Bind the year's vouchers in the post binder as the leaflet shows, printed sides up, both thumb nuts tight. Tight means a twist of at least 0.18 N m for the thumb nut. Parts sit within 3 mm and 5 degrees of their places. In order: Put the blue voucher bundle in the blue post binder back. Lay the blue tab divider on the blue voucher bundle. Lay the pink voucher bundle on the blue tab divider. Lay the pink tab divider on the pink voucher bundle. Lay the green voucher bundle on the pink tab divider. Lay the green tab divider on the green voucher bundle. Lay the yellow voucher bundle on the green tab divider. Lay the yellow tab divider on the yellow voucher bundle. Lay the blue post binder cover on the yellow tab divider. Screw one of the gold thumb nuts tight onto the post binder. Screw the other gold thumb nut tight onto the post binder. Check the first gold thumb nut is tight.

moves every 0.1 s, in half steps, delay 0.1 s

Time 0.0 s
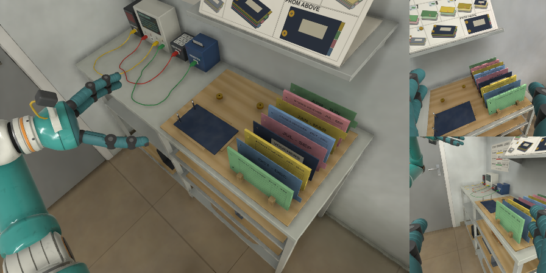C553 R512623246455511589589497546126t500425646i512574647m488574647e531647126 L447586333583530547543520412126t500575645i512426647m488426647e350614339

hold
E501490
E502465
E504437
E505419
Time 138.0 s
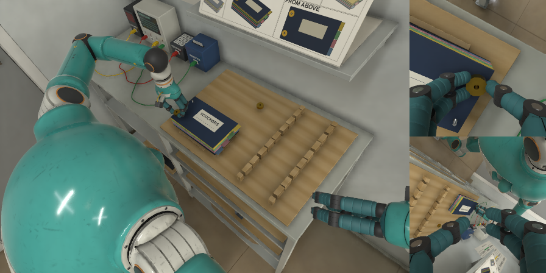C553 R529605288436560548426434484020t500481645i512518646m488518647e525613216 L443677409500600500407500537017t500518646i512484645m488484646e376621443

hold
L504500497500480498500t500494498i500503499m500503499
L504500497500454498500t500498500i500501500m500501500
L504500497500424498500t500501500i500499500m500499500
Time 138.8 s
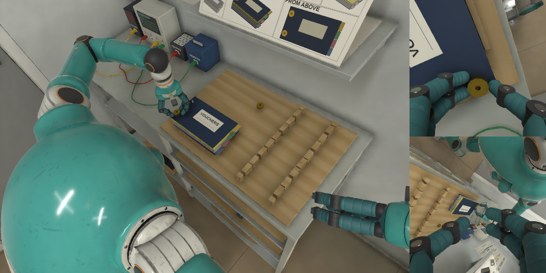C553 R529605288436560548426434484020t500481645i512518646m488518647e525613216 L443677409500600500410500457024t500522646i512481645m488482646e377623443

L500500500500386500500i500501500
L500500500498386498500t500501500i500501500
L500502500498386498500i500499501m500499500
L500500500500388500500m500499500
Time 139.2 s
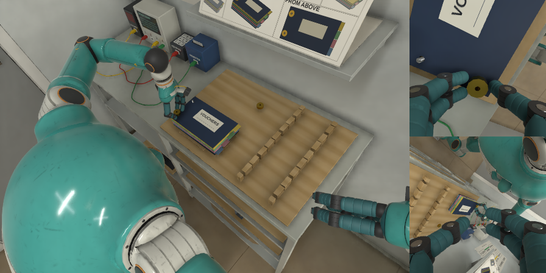C553 R530605288436560548426434484020t500481645i512518646m488518647e525613216 L443677409501600500472500404026t500523645i512480645m488480646e377624443

L500500500500386500500
L500500500498386500500i500499500
L500500500498388500500i500499500
L500500500498388500500
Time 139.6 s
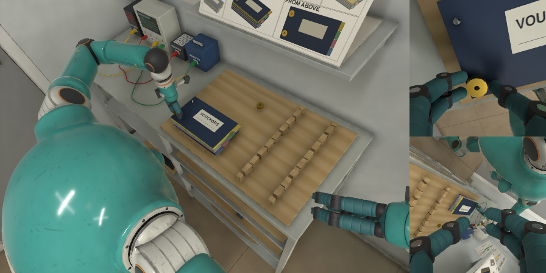C553 R529605288436560548426434484020t500481645i512518646m488518647e525613216 L443677409501600500553500415027t500523645i512479646m488479646e377626443

L500500500500386500500
L500500500500386500500
L500500500498386500500e498502498
L500500500498388500500
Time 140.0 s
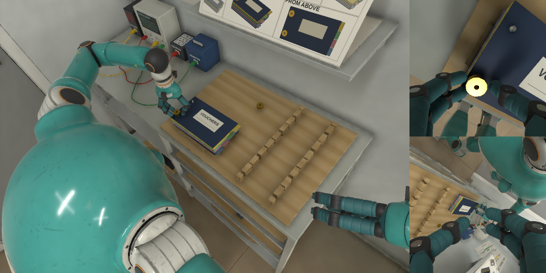C553 R530605288436560548426434484020t500481645i512518646m488518647e525613216 L443677409500600500599500483027t500523645i512478646m488479646e377628442

L500500500500386500500
L500502500500386500500
L500500500500388500500
L500500500498386500500
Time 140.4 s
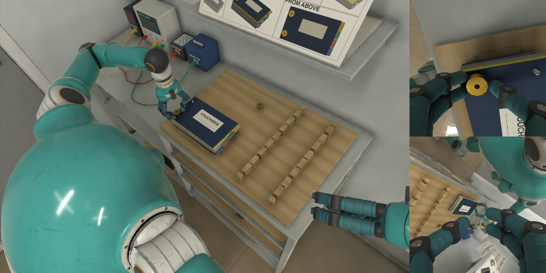C553 R530605288436560548426434484020t500481645i512518646m488518647e525613216 L443677409500600500578500563027t500523645i512478646m488479646e377630442

L500500500498386498500
L500500500500388500500
L500500500500388500500e502500502
L500500500498386500500e499482504
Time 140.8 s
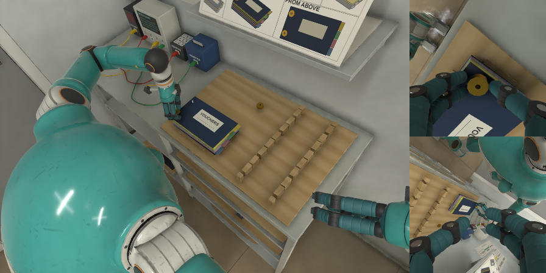C553 R529605288436560548426434484020t500481645i512518646m488518647e525613216 L443677409500600500506500600027t500523645i512478646m488479646e377632441

L500500500498388500500
L500500500500400500500
L500500500500416498500
L500498500500452498500
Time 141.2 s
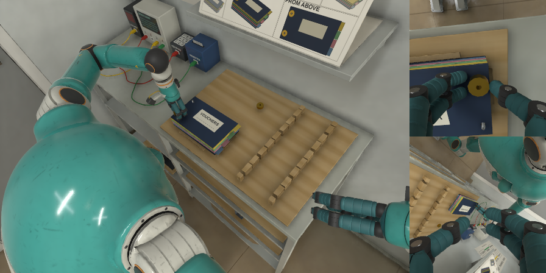C553 R530605288436560548426434484020t500481645i512518646m488518647e525613216 L443677409500600500434500575028t500523645i512478646m488479646e377631442

hold
hold
hold
L498502500498504502500t500495500i500504500m500505500
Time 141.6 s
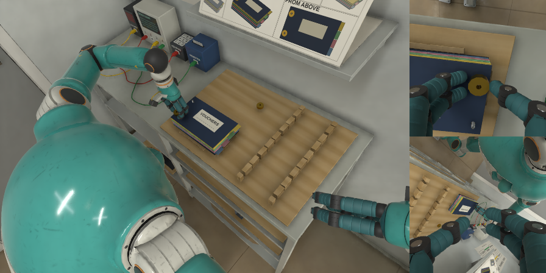C553 R529605288436560548426434484020t500481645i512518646m488518647e525613216 L443677409501600500424501565028t500523645i512478646m488479646e377632441

L498502500498510502500
L498500502500518502500t500495500i500504500
L500500500500530500500t500498499i500500499m500500499
L500500500500562500500t500496498i500502499m500502499
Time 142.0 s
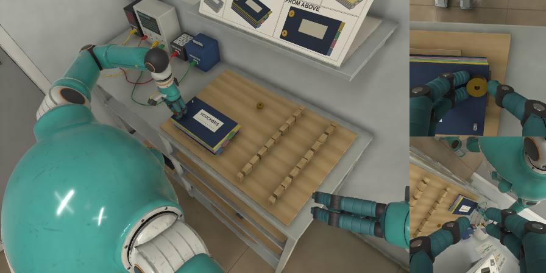C553 R529605288436560548426434484020t500481645i512518646m488518647e525613216 L443677409500600500431500573020t500519646i512482646m488483647e377631441

L500500500500596500500t500496498
L500500500500610500500e501484504
L500500500500614500500t500495499i500502500m500504499
L500500498500616500500i500503500
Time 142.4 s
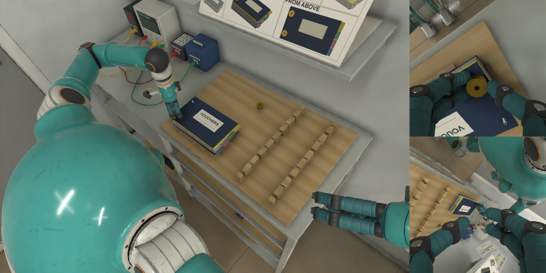C553 R530605288436560548426434484020t500481645i512518646m488518647e525613216 L443677409499600500494500600019t500519645i512483645m488483646e377629442

L500498498500614500500t500493498i500503499m500505499
L500500498500614500500t500492497i500503499m500505498
L500500500500616500500t500491496i500504498m500506498
L500500500500616500500t500491497i500503499
